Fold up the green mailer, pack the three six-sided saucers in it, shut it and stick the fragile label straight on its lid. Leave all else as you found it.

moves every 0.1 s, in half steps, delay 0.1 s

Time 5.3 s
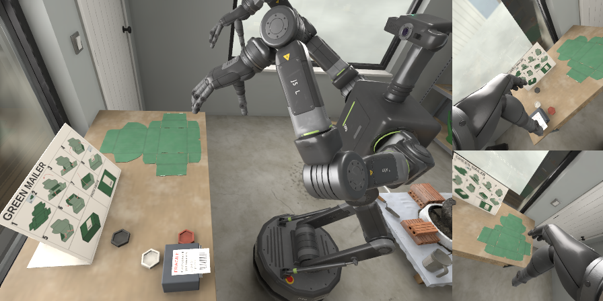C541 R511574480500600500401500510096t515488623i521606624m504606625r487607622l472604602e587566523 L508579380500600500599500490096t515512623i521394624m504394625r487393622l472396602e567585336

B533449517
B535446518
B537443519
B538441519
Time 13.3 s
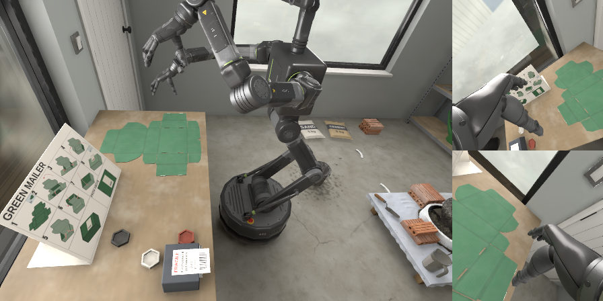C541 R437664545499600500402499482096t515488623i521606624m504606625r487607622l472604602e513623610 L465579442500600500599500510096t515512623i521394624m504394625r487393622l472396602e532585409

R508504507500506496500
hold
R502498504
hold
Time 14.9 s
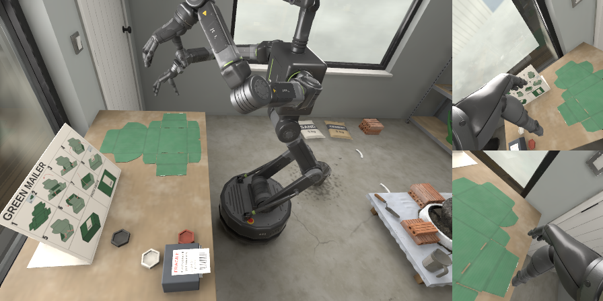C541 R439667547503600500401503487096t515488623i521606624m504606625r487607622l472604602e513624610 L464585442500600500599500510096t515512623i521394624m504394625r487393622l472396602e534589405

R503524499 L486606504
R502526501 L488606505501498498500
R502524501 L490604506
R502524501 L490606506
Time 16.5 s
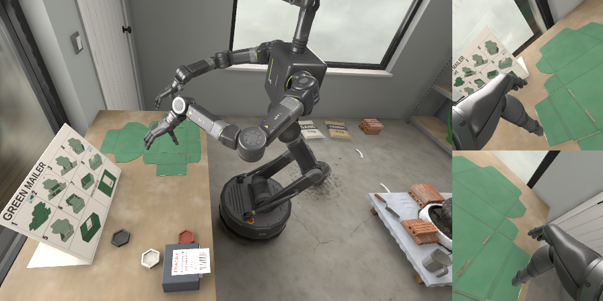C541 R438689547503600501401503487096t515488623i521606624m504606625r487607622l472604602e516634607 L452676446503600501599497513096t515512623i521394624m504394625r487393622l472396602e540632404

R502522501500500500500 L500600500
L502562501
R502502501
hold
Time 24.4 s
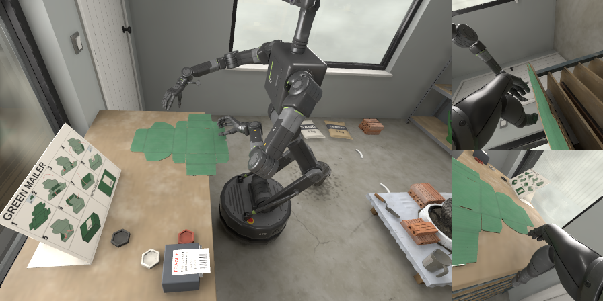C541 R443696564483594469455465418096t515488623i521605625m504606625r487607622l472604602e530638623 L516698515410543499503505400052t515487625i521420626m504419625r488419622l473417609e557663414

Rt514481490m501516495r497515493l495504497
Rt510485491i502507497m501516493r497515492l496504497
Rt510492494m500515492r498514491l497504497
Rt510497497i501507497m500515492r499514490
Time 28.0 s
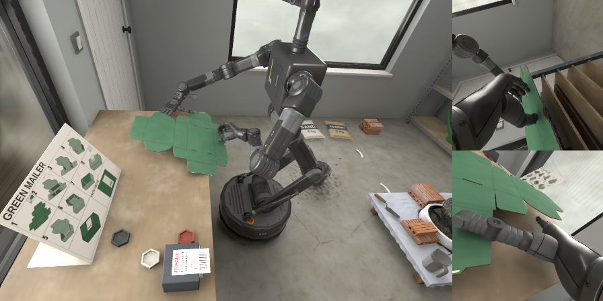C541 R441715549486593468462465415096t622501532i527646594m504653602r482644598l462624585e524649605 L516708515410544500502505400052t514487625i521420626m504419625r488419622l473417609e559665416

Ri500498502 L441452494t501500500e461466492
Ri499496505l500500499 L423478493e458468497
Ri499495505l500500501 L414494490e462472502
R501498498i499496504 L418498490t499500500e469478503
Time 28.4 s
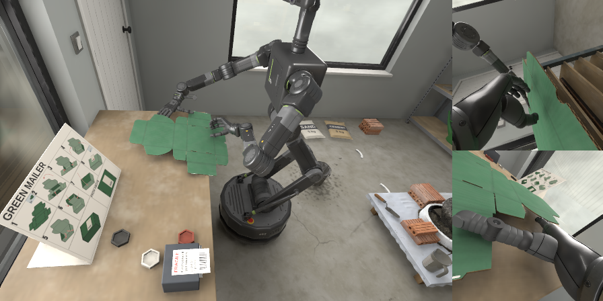C541 R441715549486593467462464415096t622501532i527643598m504653602r482644598l462624584e523649604 L502701514410543500502505400052t516487624i521420626m504419625r488419622l473417609e552659414

Ri500500499 L450508495e484492505
R501492498500498500500i500503497l500499500 L485520498e501506507
R498460499502488501500m500501500l499501498 L503528499e510514506
R499424497503480499500i501503498l499502497 L504528498e510514506
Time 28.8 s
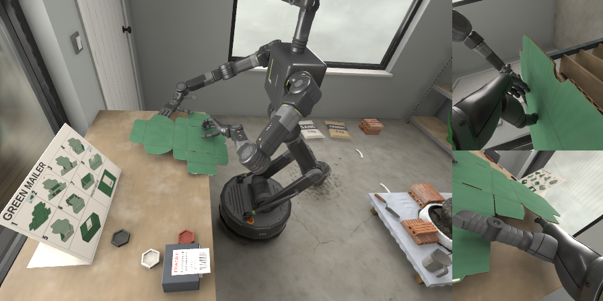C541 R441712549487594467465465413096t622501532i526642598m504654602r482644598l462622587e522648604 L493703513410543500502506400052t513487624i519421625m504419625r488419622l473417609e549657416

R513410501505476496500i501504496l499504495 L502524497t502500500i502499500
R535412504508478491500i501505494e494444547
R548422509512478486500i501504494l500502497 L500520496t506499501i505498500
R552428509516478484500i503504494l500500501 Lt507499501i506498500
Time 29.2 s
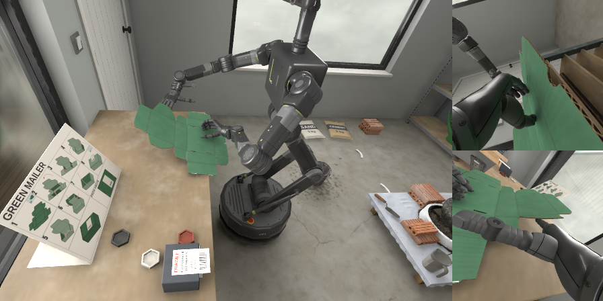C541 R447695550497596472478472407096t622501532i525645596m504654602r482644598l461626582e520637612 L493704513409542501502507400052t510487624i517421625m504419625r488419622l473417609e550658416

R553442507520478481500i505504494 Lt509499501
R552452506522478481500i507504494m500500499l501498503 Lt509499501i507498501
R549460502525478480500i509504494l500501499 Lt510499501
R546464503525478480500i509503494m500499500 Li507498501
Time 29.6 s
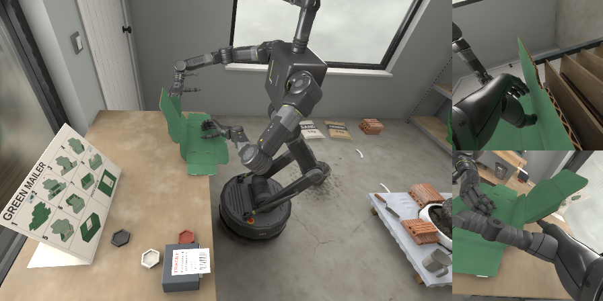C541 R457686552511598486488488402096t622501532i527645596m504654602r482644598l462624585e519630616 L493704513409542501502507400052t512487624i519421625m504419625r488419622l473417609e550659416

R539472499526480478500i507503494l499501498 Lt509499500i506497501
R531480497526480478500i503504494 Li506497501
R523490492524482477500i498504494l500499501e466476455 Li506497501
R521498487525482475500i494504494m500501500l501499502 Li507497501
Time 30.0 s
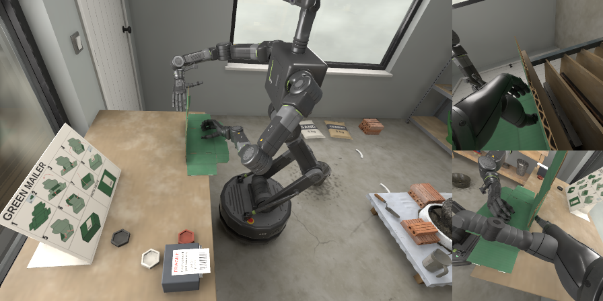C541 R466680553529595510503509400096t622501532i531648591m504653602r482644598l461625583e513622610 L493704513409541501502507400052t514487625i520421625m504419625r488419622l473417609e550658416

R524516474525484480500i491504494 Lt508498500
R529536466522488485500i493504493
R533556461516496495500i498503495l500500499 Li506496500
R537566463510500506500i506499502
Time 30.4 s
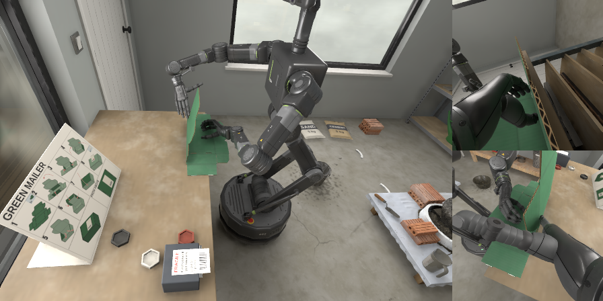C541 R472686547538589526512524403096t622501532i520652584m504654602r482644598l462624585e509623601 L493704513409541501502507400052t515487625i521420626m504419625r488419622l473417609e550658416

R533558475505502512500i511495509l499502498
R526542487i510490514m501502497l499503496
R515524494i510489514m502503495
Ri506489513m502504494l500499501 Li506497501
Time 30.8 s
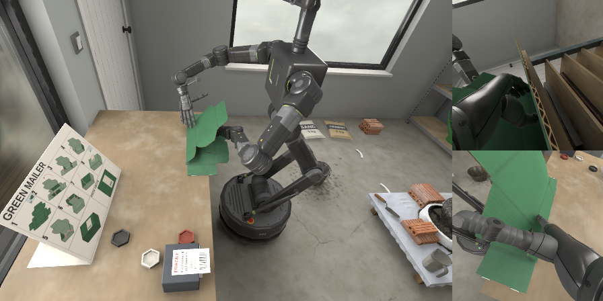C541 R477695543533590527509525404096t622501532i531647592m504656599r482644598l461625582e511627603 L493704513409541501502507400052t515486624i521420625m504419625r488419622l473417609e550658416

R502504501502498501500i501489512m501500499
R502504504i495492510m499497504 L505520498t507499500
Ri490495506m499496505
Ri488496505m499497504
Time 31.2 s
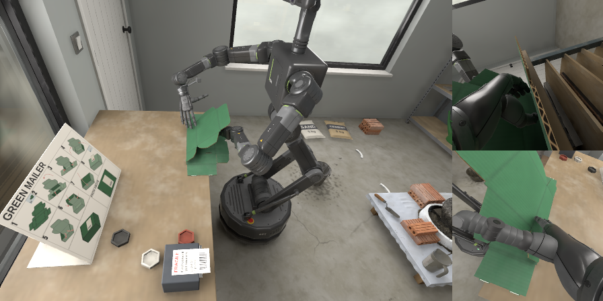C541 R477695543533591526509525404096t622501532i529644596m505655600r482644598l461624584e511627603 L493704513409541501502507400052t515486624i521420626m504419625r488419622l473417609e550658416

R504510505i489502497 Lt507500499
R506512506i493504494
R507514504i500504494
R508512502i510504495m501497504
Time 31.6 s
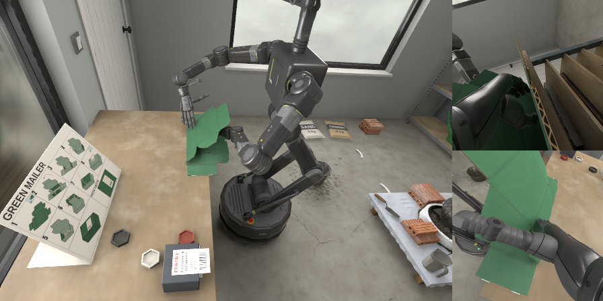C541 R478696543533591526509525403096t622501532i518646593m504656599r482644598l461624584e512628604 L493704513409541501502507400052t516487624i521421626m504419625r488419622l473417609e550658416

Ri512504495m501495507 Li506496500
Ri512503495m502495507 Lt506499501
R504508500i512502496m503492510 Li506495500
Ri510498502m503492509
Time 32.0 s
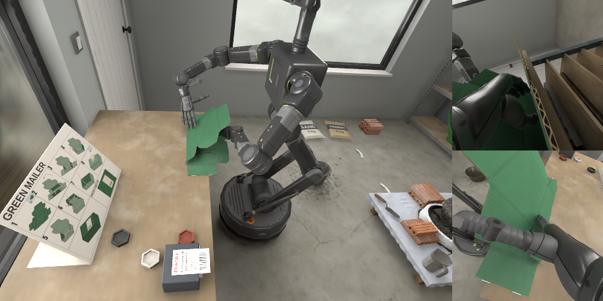C541 R478696543533591525508524403096t622501532i531650588m504655600r482644598l461624584e512628605 L493704513409541501502507400052t515487624i521420625m504419625r488419622l473417609e550658416

Ri504492509m504497503
R505510503i495493510m504502496
Ri487491512m504505493
Ri487491511
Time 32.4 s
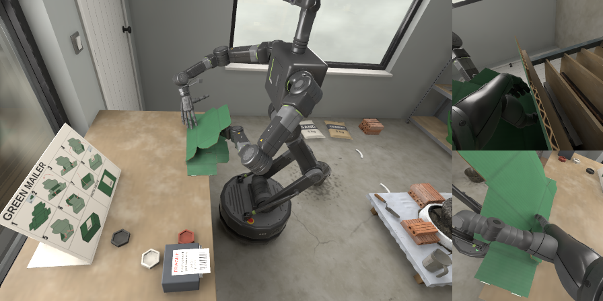C541 R478696543533591524507523403096t622501532i532647592m504655601r482644598l461624584e512628605 L493704513409541500503507400052t515486624i521420625m504419625r488419622l473417609e550658416

R505510503i487490511m504505493
R505512503i489489511m503505493
R507516504i493489510m502504493e496496495
R509520505i501490511m499504494
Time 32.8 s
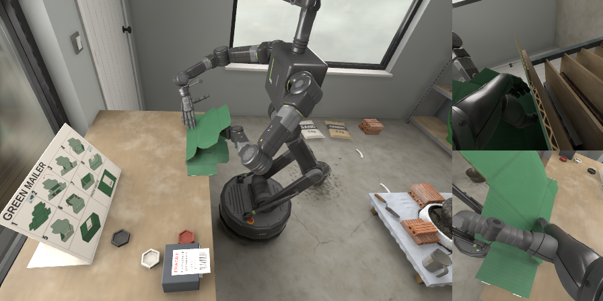C541 R479696543533591524508523403096t622501532i519645595m507660593r482644598l461624584e512628605 L493704513409541500503507400051t515486624i521420625m504419625r488419622l473417609e550659416

R508520507i508491510m498497504 Li506495501
Ri511494508m498493509 Lt506501501
Ri511493508m498492510
R507516504i511492509m499493508
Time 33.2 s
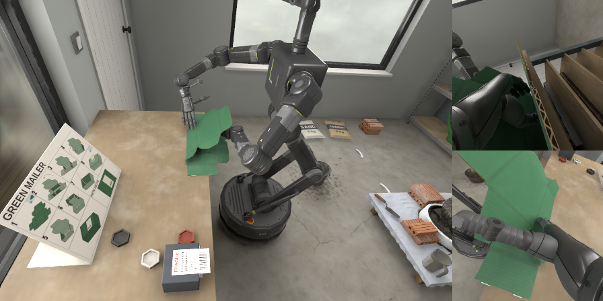C541 R479697543533591523507522403096t622501532i524646594m505657597r482644598l461624584e512628605 L493704513409541501502507400051t515486625i521420626m504419625r488419622l473417609e550659416

Ri510489511m498493509 Lt505501500
Ri510488512m498495507
R511514504i510487512
Ri510487512m497493509 Li507494500
Rm497492509 Lt505501500
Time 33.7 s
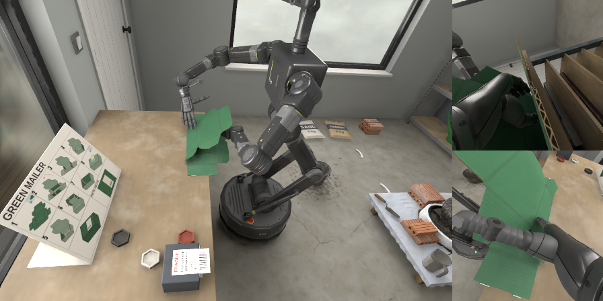C541 R478697542533592522505522403096t622501532i527644596m504654602r482644598l461624584e512628605 L493704513409541501502507400051t515486625i521420625m504419625r488419622l473417609e550659416

Ri509488511m497491509
Rm498496504
Rm499499500 Lt505502500
Ri508489510
Rm501499500
Ri507489510m502499501
Rm503498503
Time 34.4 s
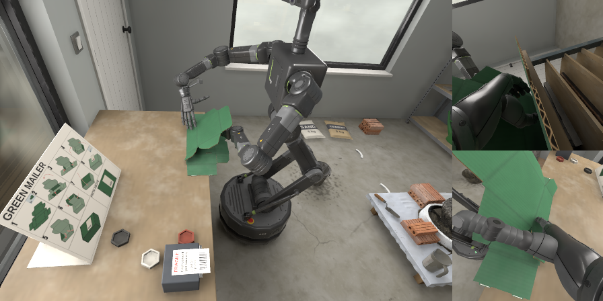C541 R478697542533592522505522403096t622501532i527644596m504654601r482644598l461624584e512628605 L493704513409541501502507400052t515486624i521420625m504419625r488419622l473417609e550659416

Ri506488511m504498504 Ll499500499
Ri506488511m504495506
Ri506489511m504495506
Ri505490510m504494506
Rm503495505
Ri504490510m503497503 Lt504502500l499500501
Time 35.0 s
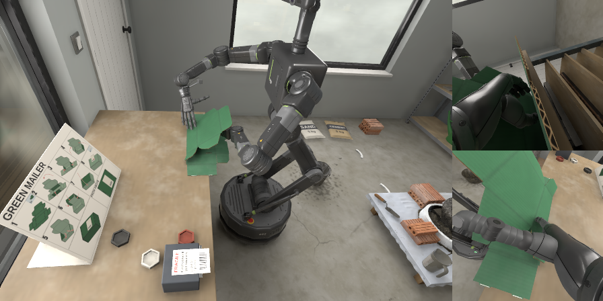C541 R478697542533592522505522403096t622501532i527644596m505654602r482644598l461624584e512628605 L493704513409541501502507400052t515486624i521420625m504419625r488419622l472417609e550659416

hold
Ri503490510m502496503 Li506494501l500501501
Ri503489511 Ll500501500
Rm502496504 Ll499500500
Ri503489511m502496506 Ll500499500
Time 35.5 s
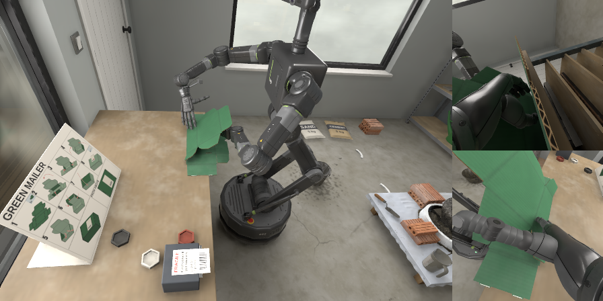C541 R479697542533592523505522403096t622501532i526644596m504653601r482644598l461624584e512628605 L493704513409541501502507400052t515487624i521420626m504419625r488419622l472418609e550659416

Ri503489510m502495506 Li507493500
Ri504490510m502495506
Ri504490510m502495506
Ri505490510m503495506
hold
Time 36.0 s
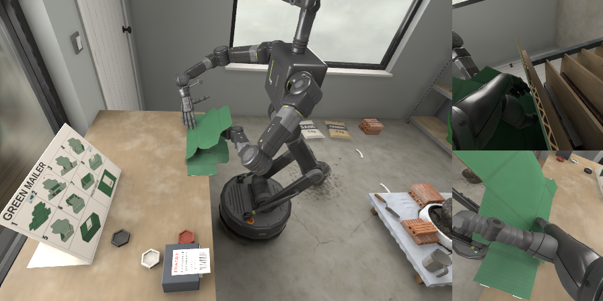C541 R479697542533592522505522403096t622501532i526644597m504654602r482644598l461624584e512628605 L493704513409541501502507400052t515486624i521420625m504419625r488419622l473417609e550659416

Rm504495505 Lt504503501
Ri505490510m504498502
Ri506490509m504500499
Rm504500499
Ri506491509
Ri506490511m503498502
Ri505490510m502497504 Li506493501
Ri505489511m502495506 Lt504503500
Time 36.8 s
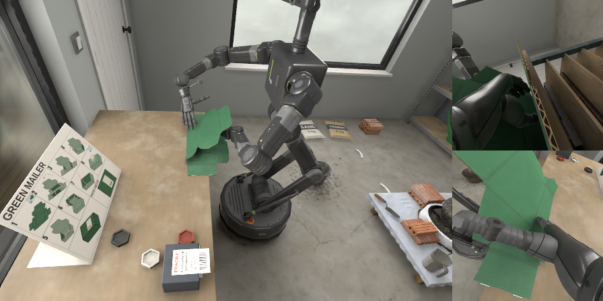C541 R479697543533591523505522403096t622501532i527645595m505655600r482644598l461624584e512628605 L493704513409541501502507400052t515487625i521420625m504419625r488419622l473417609e550659416

Ri505493507m501494507
Ri505492508m501494507
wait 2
Ri505491509m501494507 Li507492500
Lt504502500l499501499
Ri504491509m502493508
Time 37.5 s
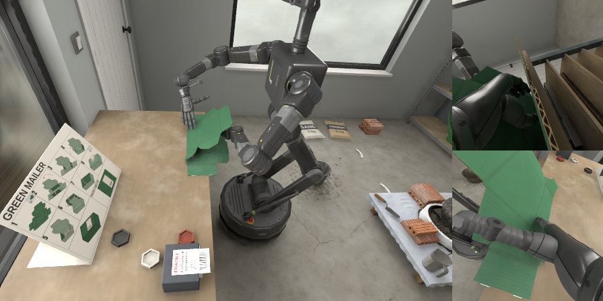C541 R479697543533592522505522403096t622501532i527644596m504654602r482644598l461624584e512628606 L493704513409541501502507400052t515487624i521420626m504419625r488419622l473418609e550659416

hold
Ri504490510m502493507
Rm503496504 Ll500501500
Rm503499501 Li507492500
Ll500501501
Rm503499500
Rm503500500
Ri504490509m503499500 Ll499498500
Ri505490509m503498502 Ll499498500
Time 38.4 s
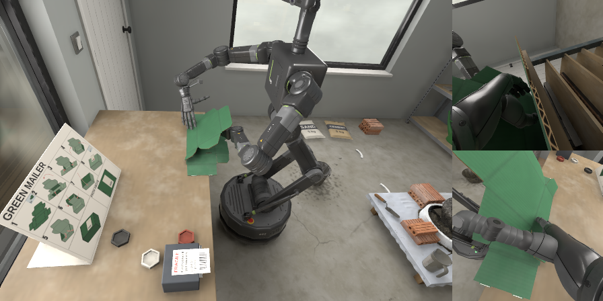C541 R479697543533591523505522403096t622501532i527644596m505655600r482644598l461624584e512628605 L493704513409541501502507400052t515487624i521420625m504419625r488419622l473418609e550659416

Ri505489510m503496504 Ll499498500
Ri505491510m502495506
Ri505493508m502494507 Ll499499500
Ri505494507m502495506 Li506492500
Ri505492509
Ri505491510
Ri505490510m502495506 Lt503503500
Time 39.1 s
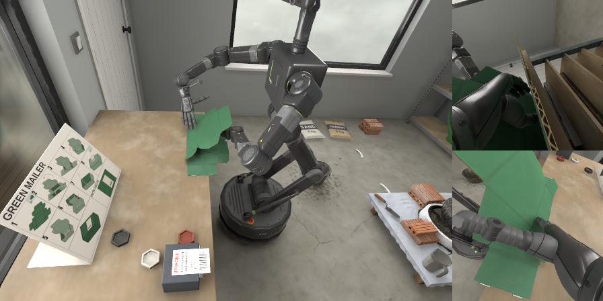C541 R479697543533592523505522403096t622501532i527645595m504654601r482644598l461624584e512628605 L493704513409541501502507400052t515486624i521420625m504419625r488419622l473417609e550659416

Ri506495505
Ri506500500m502495507
hold
Ri506499499m502493508
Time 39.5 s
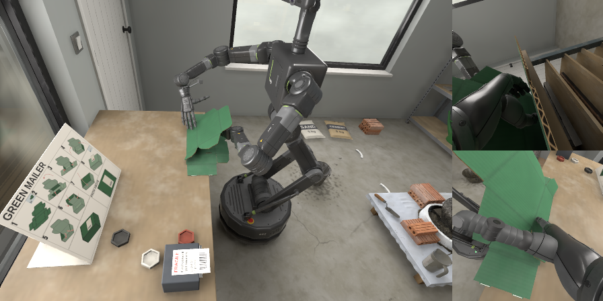C541 R479697543533592523505522403096t622501532i527645595m504655601r482644598l461624584e512628606 L493704513409541501502507400052t515487624i521419625m504419625r488419622l472417609e550659416

Ri506500498m502493508
Ri505499500m502495506 Ll499500500
Ri504495506m502497504
Ri501494508m503498502 Li507492501
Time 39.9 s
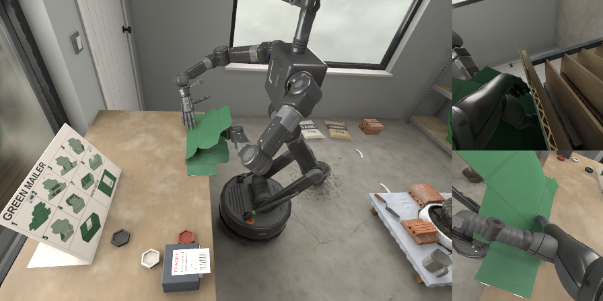C541 R479698543533592523506523403096t622501532i529647591m504656599r482644598l461624584e512628606 L493704513409541501502507400052t515487624i521420625m504419625r488419622l472417609e550659416

Ri500495507m503500500
Ri499495507m504503495
Ri498495507m505505493
R505508503507492499500i497493509
R480484512502494501500i498489512m506504493
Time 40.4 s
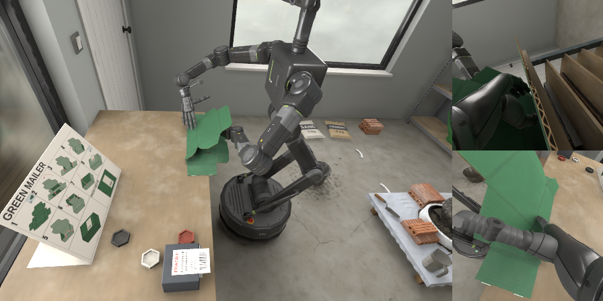C541 R479698543533591523506523403096t622501532i526648592m505659595r482644598l461624584e512628606 L493704513409541501502507400052t515487624i521420626m504419625r488419622l472417609e550659416

R448460523497498505500i500490512m502502497 Ll500500499
R423460539490504510500i503491509m497498503 Ll501500500
R417476550483510513500i503498501m496497505 Lt503502501
R429496561481514517500i501504495m496495507
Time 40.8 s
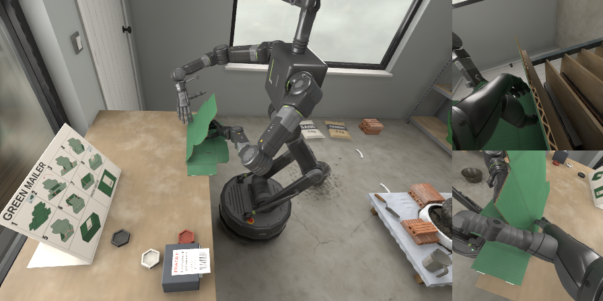C541 R468691549529594517504516401096t622501532i526637604m507660594r482644598l461624584e512626606 L493704513409541501502507400053t515487624i521419626m504419625r488419622l472417609e550659416

R446506568480516523500i500506493m498495506e525504542
R468508574481518526500i499505495m499497504 Lt503501500
R489504576482518529500m500498502 L504520500496500495500i508493500
R507504577482516529500i500501499m500499501
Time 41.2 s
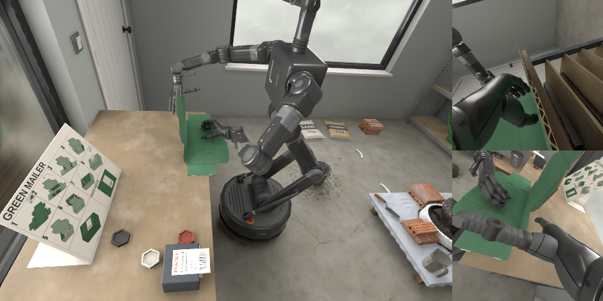C541 R458692562514599500490502400096t622501532i527643597m504655601r482644598l461624584e520628618 L493704513409542501502507400053t515487625i521420626m504419625r488419622l473417609e550658416

R513502574483516527500
R508502546490510517500 Lt503500500
R502500517
Lt503499500
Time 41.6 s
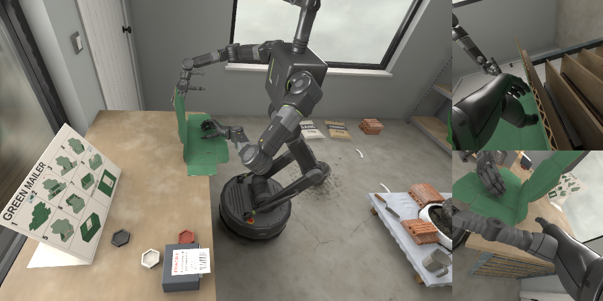C541 R459693574498599490482490402096t622501532i527643597m504653602r482644598l461624584e531629629 L493704513409541501503507400053t515488625i521420625m504419625r488419622l473417609e550659416

Li507492500
Lt503499500i507492500
L505520498t503499500
R498502499
R497504501 Lt503498500
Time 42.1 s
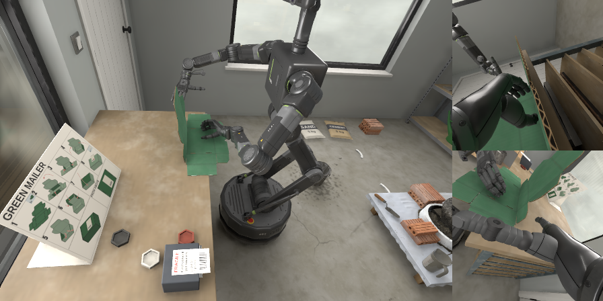C541 R459693574498599490482490402096t622501532i527643597m504653602r482644598l461624584e530629629 L493704513409541501503507400053t515488624i521419625m504419625r488419622l473417609e550659416

hold
hold
hold
Rt501503502
Rt500524512
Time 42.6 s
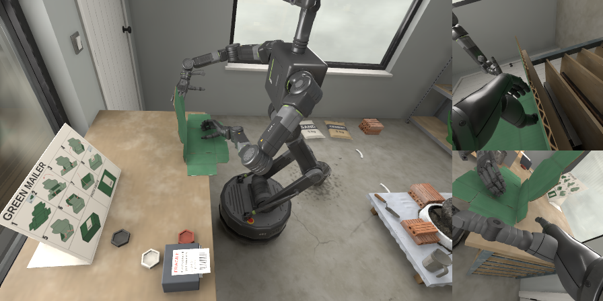C541 R459693574498599490482490402096t622502533i527643597m504653602r482644598l461624584e530629628 L493704513409541501503507400053t515487624i521419625m504419625r488419622l473417609e550659416

Rt488557527 Lt503498500
Rt461579534
Rt433579530l499499501
hold
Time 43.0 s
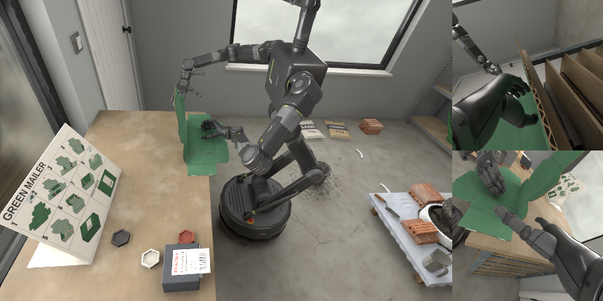C541 R459693574498600490482490402052t593581569i527643597m504653602r482644598l461623585e530629628 L493704513409541501503507400053t515487624i521419625m504419625r488419622l473417609e550659416

hold
hold
Rt496502501 Lt503497500i507493501
R521506496503506499500 L504506498496500491500
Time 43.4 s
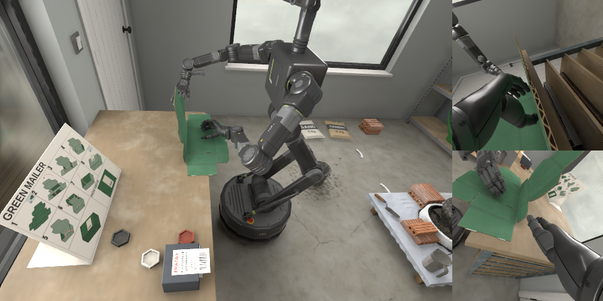C541 R459693574498599490482490402029t556604574i527643597m504653602r482644598l460623585e530629628 L493704513409541501503507400053t515487624i521419625m504419625r488419622l473417609e550659416

R557518489505516498500t499500500e542486540 L500480496498498483500i507494501
R588526483508522498500t500500499e556476552 L496468495498496476500
R599524480508524498500t499501500 L493472496499496469500t499501500i501500499
R598524473505522498500t499501500 L491484495501498466500t498502500i495505499
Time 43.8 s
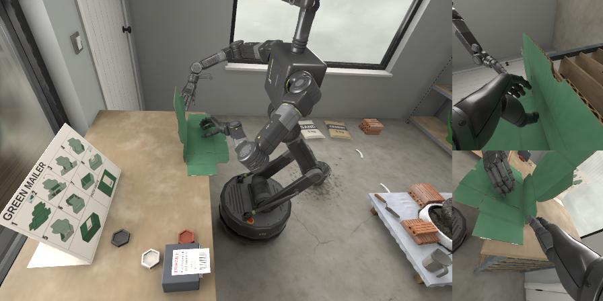C541 R474698572498600496468496405030t557603574i527643597m504653602r482644598l460623585e540625637 L492700512417556499506506400053t517485624i528414626m504419625r488419622l473417609e544652414

R594522464504522498500 L489490491502498464500i494505499
R591520453503520499500 L487494490503496463500i495504500
R585518443500518500500 L486494492503496463500t499501500
R584518437497516501500t501500500 L487496495503496463500
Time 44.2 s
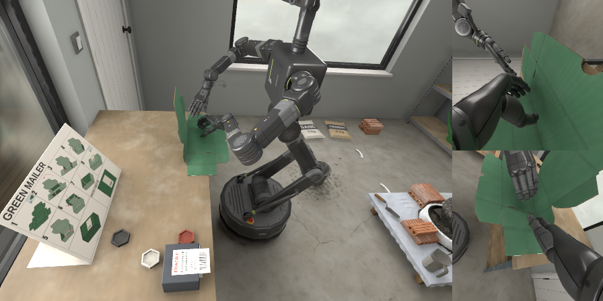C541 R491702564498600498456498410029t556604574i527643597m504653602r482644598l460623585e546623641 L490700511432573498509506401052t516486624i521419625m504419625r488419622l473417609e538644414

R580516435495516502500 L487496495503496463500
R579516434493516505500 L488496493505496464500e462432511
R580516435489516507500t499500500 L486496492504496465500e462428515
R578518439488514509500 L488496493502498464500e461428524
